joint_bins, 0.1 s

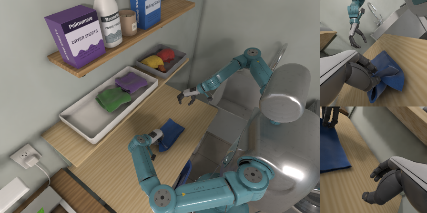R joints 115 51 -118 123 -134 43 -113, 509 -145 963, 14 7 -99, 87 46 15, 42, tips 15 18 124, 21 75 125, 4 76 125. L joints 84 49 -88 85 134 -57 -76, 503 159 917, 0 -28 -96, 3 96 -28, 0, tips 17 -42 122, 22 -57 124, 4 -57 124. Torso joints 282. Base. Camera 229 590 1787, 36 -56 -75, -82 -57 3

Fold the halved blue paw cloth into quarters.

128 128 128 128 128 128 128 113 128 128 128 128 128 128 128 128 128 128 128 128 128 128 128 128 0 128 128 128 128 128 128 128 128 128 128 128 128 128
